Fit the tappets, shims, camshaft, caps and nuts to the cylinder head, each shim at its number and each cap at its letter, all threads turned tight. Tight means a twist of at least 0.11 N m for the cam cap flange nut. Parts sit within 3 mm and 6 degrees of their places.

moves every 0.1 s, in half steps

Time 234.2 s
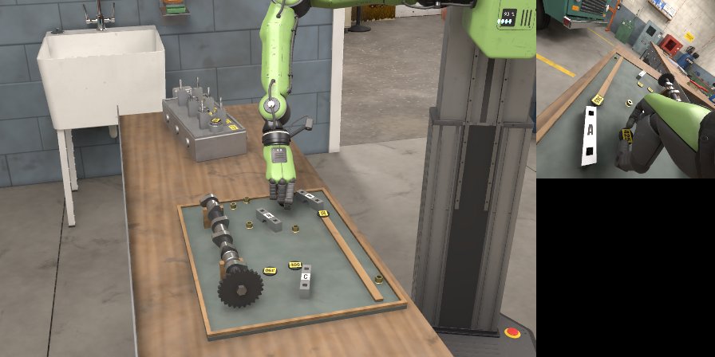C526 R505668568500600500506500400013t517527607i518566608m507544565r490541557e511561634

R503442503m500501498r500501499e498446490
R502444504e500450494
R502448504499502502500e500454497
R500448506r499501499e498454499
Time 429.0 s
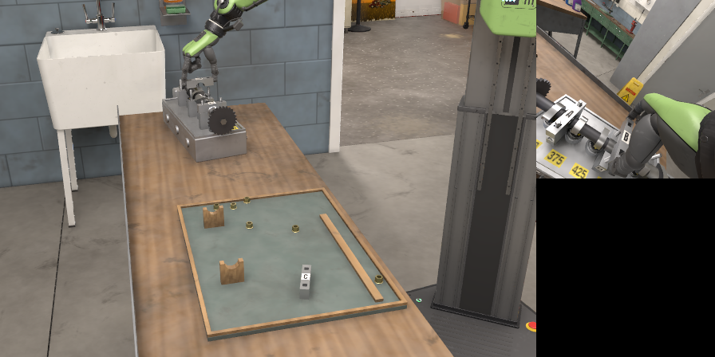C526 R447630691500600500407500462052t515502625i515592627m506545563r490543556e534554690

hold
R501504498499500502500
R500506497499502502500
hold
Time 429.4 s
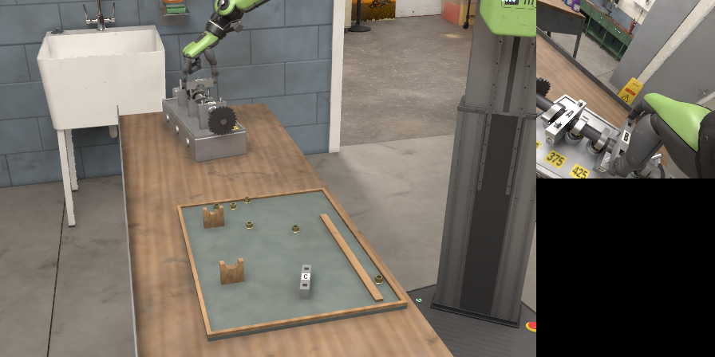C526 R447631691500600499407499463052t515502625i515592627m506545563r490543556e534554690

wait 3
R500500500
hold
R503502500
R501504498e500506500
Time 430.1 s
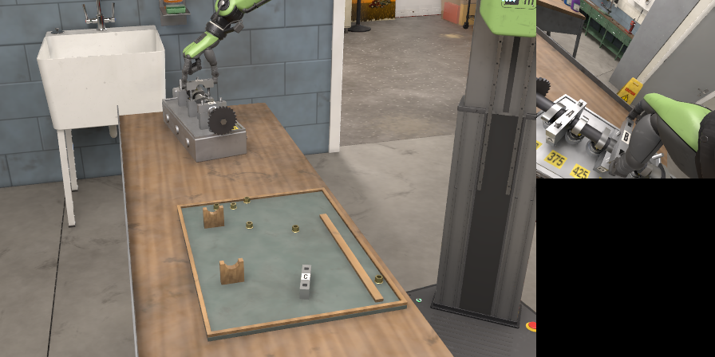C526 R447631691500600499407499463052t515502625i515592627m506545563r490543556e534554690

R500506500t501512501e500510500
R500506500e500510500
R500506500e500508500
R501508498e500508500
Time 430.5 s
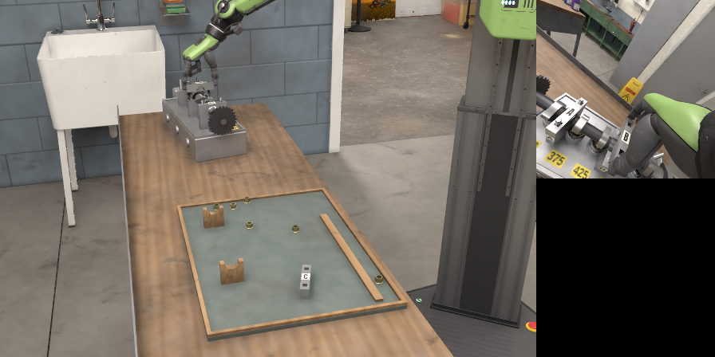C526 R447633691500600499407499463052t515502625i515592627m506545563r490543556e534556690

R501508498e500510500
R500508500e500510500
R500508500e500510500
R500508500e500510500
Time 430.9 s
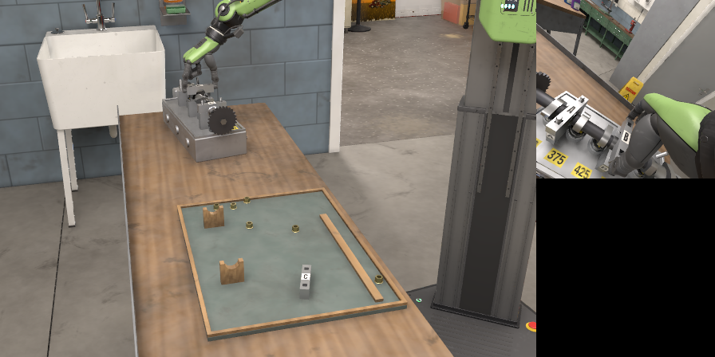C526 R447635691500600499407499463052t515502625i515592627m506545563r490543556e534558690

R501510498e500510500
R501510498e500510500
R502508501e500510500
R500508500e500510500
